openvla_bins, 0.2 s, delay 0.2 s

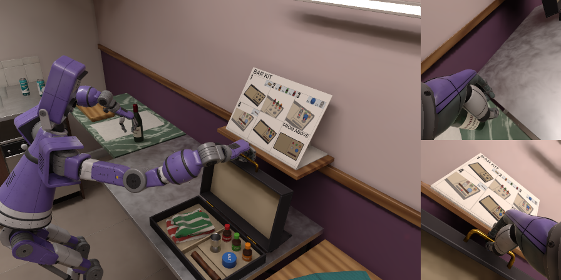R 145 74 1421, 47 54 69, 66 -74 14, 0, tips 15 41 123, 21 51 124, 4 51 123, -12 53 122. L -464 -58 2026, 0 88 48, -98 9 -17, 24, tips 15 -27 124, 21 -66 125, 4 -66 125, -13 -67 122. Base. Camera 1077, 0 -88 -48

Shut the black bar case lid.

125 128 125 128 128 126 1 128 128 128 128 128 128 128 128 128 128 128 128 128 128 128 128 128 128 66 128 128 128 128 128 128 128 128 128 128 128 128 128 128 128
